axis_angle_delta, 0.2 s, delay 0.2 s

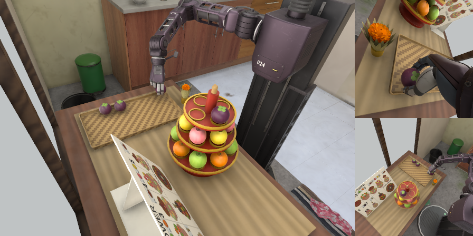R 382 -339 69, -11 -13 -98, 64 75 -17, 44, tips 13 10 105, 20 66 106, 5 66 105, -8 34 50, -18 33 46. Base. Camera 903 325 659, -51 -53 -67, -75 66 6

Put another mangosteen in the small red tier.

position: 1.5 5.4 7.8; rotation: 0.01 -0.02 -1.00 5.3; gripper: 2.9; thumb: 0.1 0.7 -0.1; index: 0.0 -0.4 0.0; middle: 0.0 -0.4 -0.1; ring: 0.0 0.1 -0.2; little: 0.0 0.1 -0.2
